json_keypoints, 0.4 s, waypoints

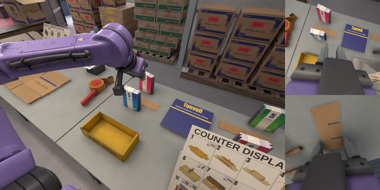R 558 -510 12, 0 0 -100, 92 -39 0, 61. L 493 235 355, 64 4 -77, 0 -100 -5, 27. Base. Head 26 43. Camera 124 37 637, 66 32 -68, 44 -90 0
{"right": {"points": [558.0, -509.6, 132.0, 520.6, -493.8, 12.0, 595.4, -525.5, 12.0]}, "left": {"points": [416.9, 230.1, 447.1, 493.3, 211.3, 353.6, 493.3, 257.8, 355.8]}, "base": [0.0, 0.0, 0.000], "head": [0.455, 0.743]}

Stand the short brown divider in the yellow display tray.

{"right": {"points": [557.6, -509.5, 137.8, 523.4, -494.7, 17.7, 592.8, -524.7, 18.0]}, "left": {"points": [417.5, 228.7, 447.5, 493.7, 210.3, 353.8, 493.6, 256.8, 356.0]}, "base": [0.0, 0.0, 0.001]}
